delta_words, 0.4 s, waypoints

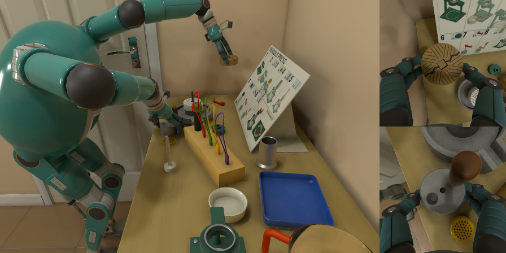R -104 478 865, 19 86 47, 93 0 -38, 74, tips 0 -46 146, 12 46 147, -12 45 146. L 151 283 1112, 46 88 -8, -20 1 -98, 71, tips 0 44 145, 12 -45 147, -12 -44 147. Base. Camera 1281, -2 49 87, 100 5 0

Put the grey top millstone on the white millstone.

R up 19 away 1 tipaway 0 close 19t500530494i500476497m500477497 L up 1 tipaway 0 close 15t500470493i500526496m500523496
